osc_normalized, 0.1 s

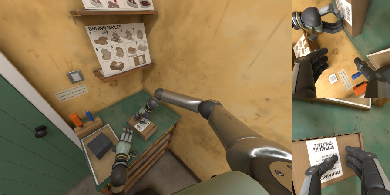R 611 -103 926, 13 43 -89, 86 40 32, 19, tips 0 -17 143, 23 19 146, 0 19 146, -23 19 146. L 487 24 1004, 97 -17 -17, -4 57 -82, 69, tips 0 44 145, 23 -42 147, 0 -42 147, -23 -43 147. Base. Head -16 41. Camera 132 -24 1593, 73 -21 -66, -28 -96 0

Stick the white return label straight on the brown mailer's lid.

[-0.005, -0.005, 0.033, 0.000, 0.000, 0.000, 0.63, 0.000, 0.000, 0.000, 0.000, 0.000, 0.000, 0.000, 0.000, 0.000, 0.000, 0.000, 0.000, 0.006, 0.001, -0.003, 0.000, 0.000, 0.000, -0.10, 0.000, 0.000, 0.000, 0.000, 0.000, 0.000, 0.000, 0.000, 0.000, 0.000, 0.000, 0.000, 0.000, 0.000, 0.000, 0.000, 0.000]
